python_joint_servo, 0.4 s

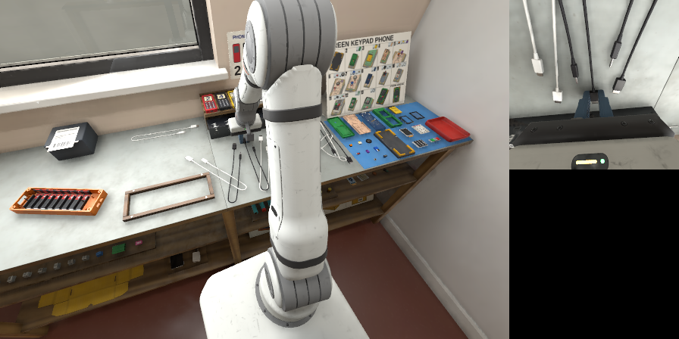R joints 10 22 115 1 28 -4, 578 -84 14, 26 -3 -96, 12 99 0, 15. Torso joints 325. Base. Camera -6 120 572, 59 -25 -77, -39 -92 0
arm.servo_j([0.166, 0.384, 1.999, 0.026, 0.493, -0.068])
arm.gripper.move(0.015)
torso.move(0.325)
base.move(0.000, 0.000, 0.000)

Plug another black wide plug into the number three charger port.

arm.servo_j([0.180, 0.343, 1.954, 0.030, 0.574, -0.092])
arm.gripper.move(0.000)
